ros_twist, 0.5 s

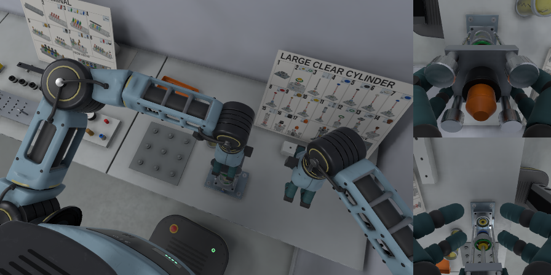R 418 -237 266, 0 0 -100, -99 -11 0, 34, tips 19 -25 109, 19 25 110, -19 25 110, -19 -25 110. L 397 -63 251, 0 0 -100, 99 11 0, 69, tips 18 42 131, 19 -43 131, -19 -43 131, -19 42 131. Base. Camera 212 -122 886, 32 21 -93, 45 -89 -5

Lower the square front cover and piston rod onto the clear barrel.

right_twist: {linear: {x: 0.000, y: 0.000, z: 0.000}, angular: {x: 0.00, y: 0.00, z: 0.00}}
right_gripper: {position: 0.035}
right_thumb: {thumb_x: 0.000, thumb_y: 0.000, thumb_z: 0.000}
right_index: {index_x: 0.000, index_y: 0.000, index_z: 0.000}
right_middle: {middle_x: 0.000, middle_y: 0.000, middle_z: 0.000}
right_ring: {ring_x: 0.000, ring_y: 0.000, ring_z: 0.000}
left_twist: {linear: {x: -0.001, y: 0.000, z: -0.086}, angular: {x: 0.00, y: 0.00, z: 0.00}}
left_gripper: {position: 0.054}
left_thumb: {thumb_x: 0.000, thumb_y: 0.000, thumb_z: 0.000}
left_index: {index_x: 0.000, index_y: 0.000, index_z: 0.000}
left_middle: {middle_x: 0.000, middle_y: 0.000, middle_z: 0.000}
left_ring: {ring_x: 0.000, ring_y: 0.000, ring_z: 0.000}
cmd_vel: {linear: {x: 0.000, y: 0.000}, angular: {z: 0.000}}
